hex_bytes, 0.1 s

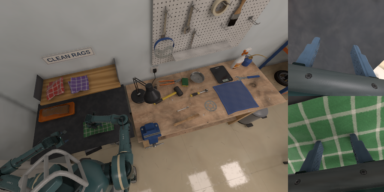R -475 1199 337, -1 100 1, 96 1 26, 52. L -704 1109 226, -10 93 36, 46 36 -81, 60. Base. Camera 1218, -4 88 47, 100 4 0

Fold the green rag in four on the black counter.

800800800800800800861800800800800800800746800800800
